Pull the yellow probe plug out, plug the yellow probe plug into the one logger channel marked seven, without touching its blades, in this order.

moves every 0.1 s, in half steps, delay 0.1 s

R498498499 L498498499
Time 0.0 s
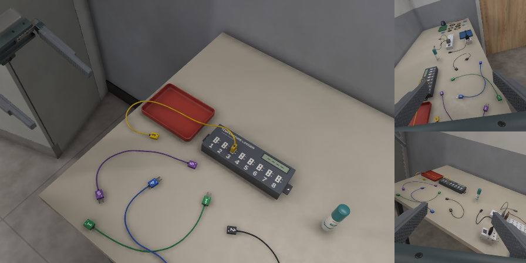C554 R529607207515538591599496485128e474647114 L445620348579539453444512418128e343651343

L505500498
L517504496502500501491
L543512495501500503500
L569522493502500505483
L596530491502500505500
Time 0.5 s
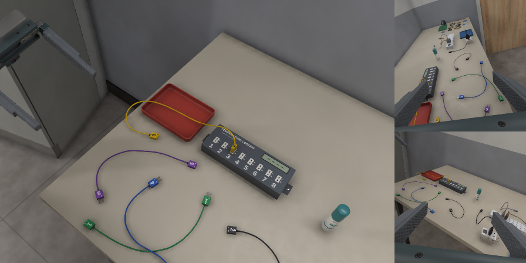C554 R529607207515538591599496485128e474647115 L448621348579540453444512418119e344651344

L610536487504500506492
L618538489506498507500
R497498497 L620538489506498507491
L622536490505498509500
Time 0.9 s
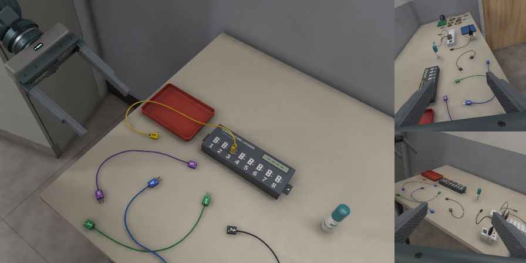C554 R529607207515538591599496485128e474647115 L467627346577544453443512418103e354650352

L621536492505498509489
L622534496505498509500
L621534503505498509491
L615530509509498514500
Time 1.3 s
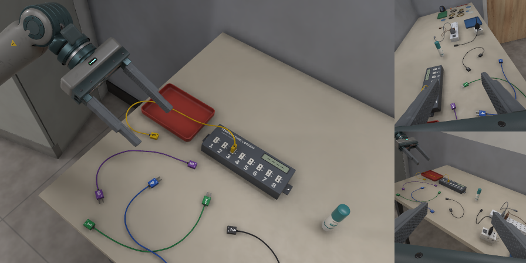C554 R529607207515538591599496485128e474647114 L489634345574549454443510419083e368646363

L601526516514498525490
L584520522519496533500
L571516528522496537491
L556510528521496534500
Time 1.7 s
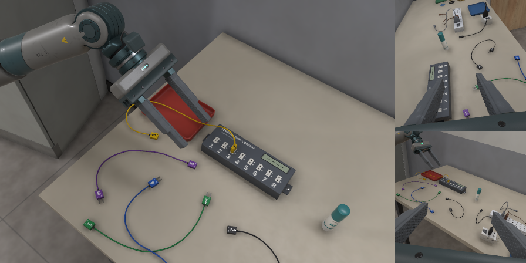C554 R529607207515538591599496485128e474647114 L508639347567562458442508419064e385632375

L540506531517496528500
L527502530514496525500
L521502528513498522491
L521504528513498522500e576488498
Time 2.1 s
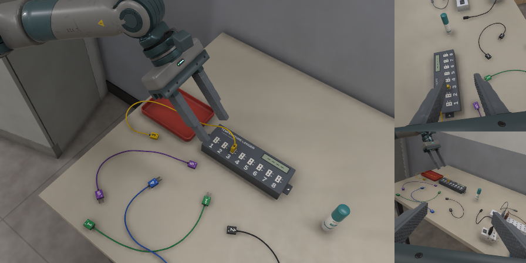C554 R529607207515538591599496485128e474647114 L517642352554578467442506419055e399611384

L522508526514498525500e588520485
L524510522515498527492e600536475
L528518522516498530500
L530530522517498533500
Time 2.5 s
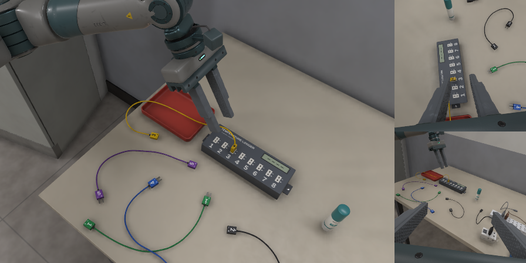C554 R529607207515538591599496485128e474647114 L521643357541587474442503419038e413611383

L532554517516498530500
L531572510515500523500
L520572504511500515500
L511552500
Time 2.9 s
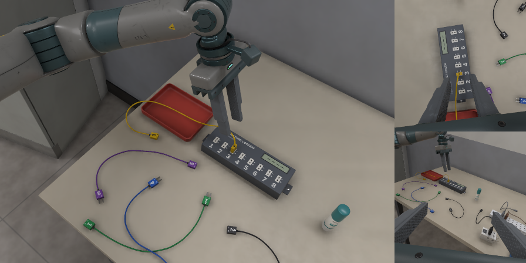C554 R529607207515538591599496485128e474647114 L527652360525595482442500419038e430616377

L503528497503498503500
L499510497
hold
hold
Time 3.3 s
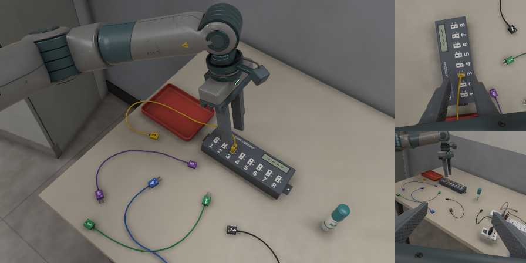C554 R529607207515538591599496485128e474647114 L529659361521597485442500418038e433618375

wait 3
L497496497
L497494497
hold
L496494499
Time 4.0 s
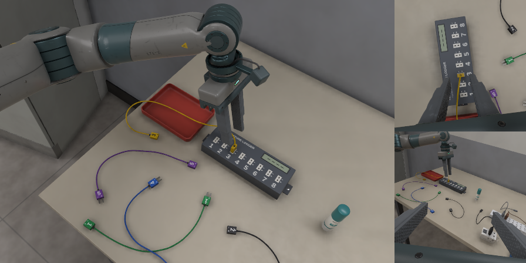C554 R529607207515538591599496485128e474647114 L529659360521597485442500418038e433618375

hold
hold
hold
L499504497
L502512494500500500496
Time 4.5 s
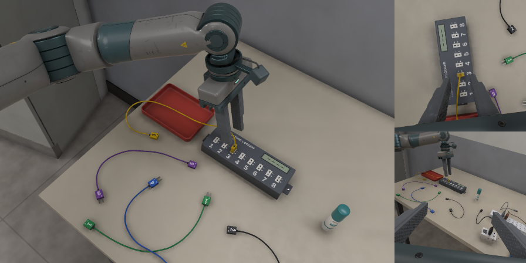C554 R529607207515538591599496485128e474647114 L528659360521597485442500418038e432618375

L506524491
L508534490503502499493
L510542491
L510542491
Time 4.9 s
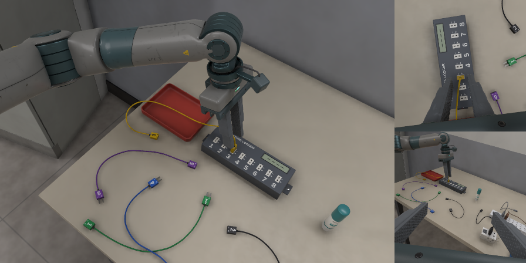C554 R529607207515538591599496485128e474647114 L530664359521597485442500419030e433620375

L507534492
L504524495
hold
hold
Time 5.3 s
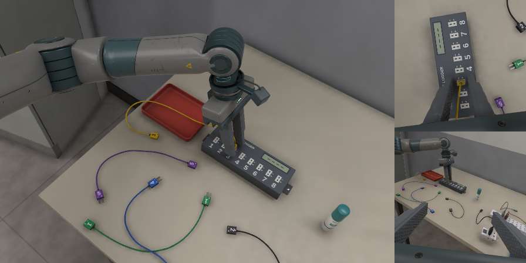C554 R529607207515538591599496485128e474647114 L531670358521597486442501419030e433623373

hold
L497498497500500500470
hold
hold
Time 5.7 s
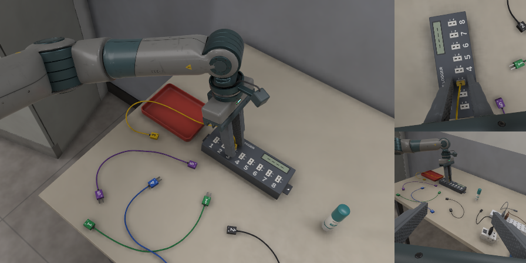C554 R529607207515538591599496485128e474647114 L531671358521597485442501419016e433623373

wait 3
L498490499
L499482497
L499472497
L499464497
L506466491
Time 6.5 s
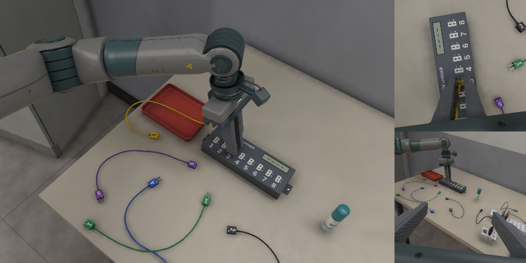C554 R529607207515538591599496485128e474647114 L531669358521597485442500419015e434622373

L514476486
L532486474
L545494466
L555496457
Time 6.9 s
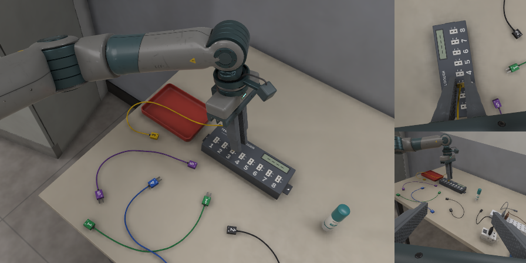C554 R529607207515538591599496485128e474647114 L534665356521597485442501419015e437621372

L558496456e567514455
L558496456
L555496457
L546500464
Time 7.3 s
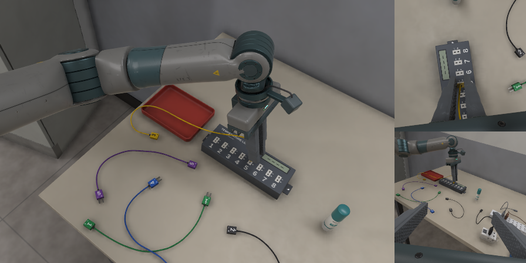C554 R529607207515538591599496485128e474647114 L544665349521597485442500419015e448623365

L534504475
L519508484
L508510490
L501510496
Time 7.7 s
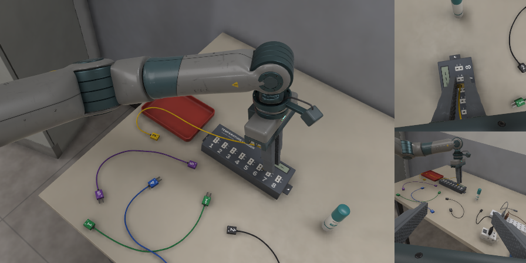C554 R529607207515538591599496485128e474647114 L551665344521597486442500419015e455623360

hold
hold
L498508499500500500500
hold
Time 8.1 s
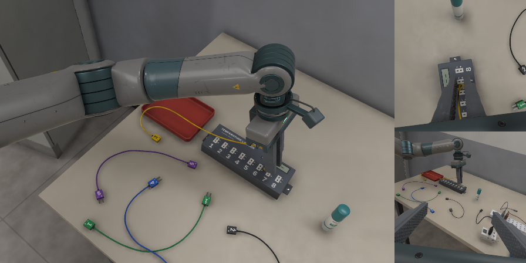C554 R529607207515538591599496485128e474647114 L552665344521597486442501419015e455623360

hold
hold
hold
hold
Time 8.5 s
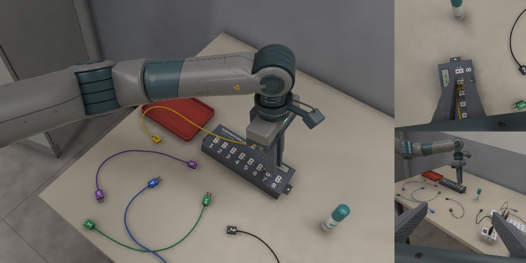C554 R529607207515538591599496485128e474647114 L552665343522597486442501419015e456624360

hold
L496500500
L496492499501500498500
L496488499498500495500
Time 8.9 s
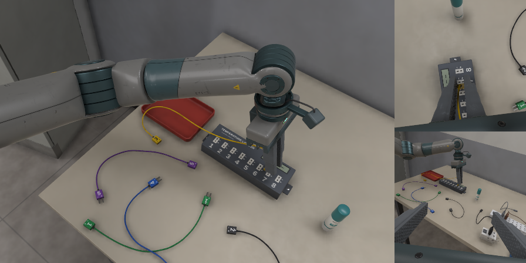C554 R529607207515538591599496485128e474647114 L552665343522597486442501419015e455624360

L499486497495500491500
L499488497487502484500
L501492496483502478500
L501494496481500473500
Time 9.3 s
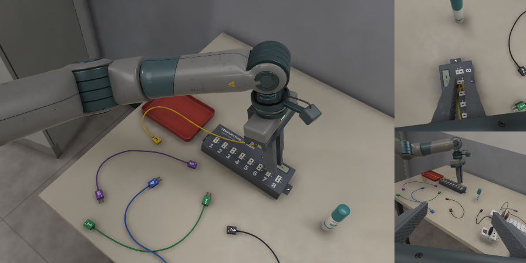C554 R529607207515538591599496485128e474647114 L552664343526595483441501419015e453624362

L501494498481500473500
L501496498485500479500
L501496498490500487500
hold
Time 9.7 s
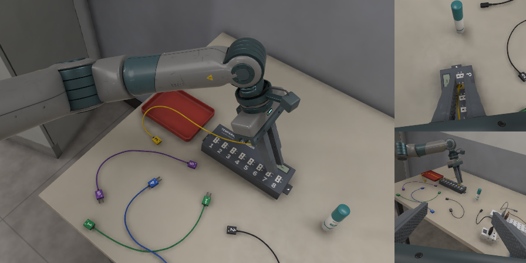C554 R529607207515538591599496485128e474647114 L552663343540588472441501419015e444628365

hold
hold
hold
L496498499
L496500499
